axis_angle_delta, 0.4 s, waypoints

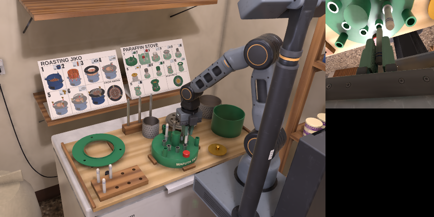R 366 102 165, 1 0 -100, -18 -98 0, 11. Base. Camera -493 789 925, 72 -47 -52, -52 -85 5

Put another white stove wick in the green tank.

position: 0.0 0.2 -1.1; gripper: 0.7
base: 0.0 0.0 0.0
